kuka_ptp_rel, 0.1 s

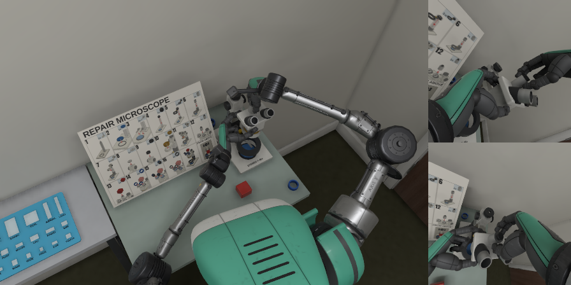R joints 148 63 -116 107 80 -84 65, 547 -303 281, -1 0 -100, 91 -40 -1, 28, tips 15 26 123, 25 68 126, 6 69 125, -9 40 60, -21 40 54. L joints 55 -1 -58 89 2 -25 122, 536 -281 213, 3 -100 -1, -100 -3 0, 52, tips 16 -13 124, 23 -80 125, 6 -81 126, -10 -43 56, -22 -42 51. Torso joints 177. Base. Camera -44 184 1229, 47 -27 -84, -48 -88 2

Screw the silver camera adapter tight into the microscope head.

R: PTP_REL {A1 -1.85, A2 2.50, A3 2.09, A4 -1.56, A5 5.22, A6 4.17, A7 -15.15}
R: GRIP(28.9)
R: SET_thumb({thumb_x -0.2, thumb_y -1.8, thumb_z 1.0})
R: SET_index({index_x -0.2, index_y 2.5, index_z -0.1})
R: SET_ring({ring_x 0.0, ring_y 0.0, ring_z 2.0})
R: SET_little({little_x -0.3, little_y 0.0, little_z 1.9})
L: PTP_REL {A1 0.04, A2 -0.03, A3 -0.01, A4 -0.07, A5 0.01, A6 0.01, A7 0.00}
L: GRIP(37.7)
L: SET_middle({middle_x 0.7, middle_y 1.2, middle_z -0.3})
